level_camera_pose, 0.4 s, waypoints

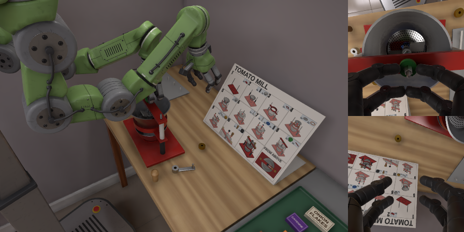R 105 492 751, 21 95 23, -73 0 69, 44, tips 19 -30 146, 18 30 146, -18 30 146, -18 -30 146. L -85 581 781, 0 100 2, -37 -2 93, 21, tips 18 21 131, 18 -16 131, -18 -8 128, -18 7 128. Base. Camera 794, 0 65 76, 100 0 0
R526623438521595523427500569044t500500500i500500500m500500500r500500500 L479645445500600502463498593021t500500500i500500500m500500500r500500500 B500500500

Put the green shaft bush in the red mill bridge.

R526623438521595523427500568044t500499500r500499500 L478645445500600501463499593007t500495497i500507497 B499499500
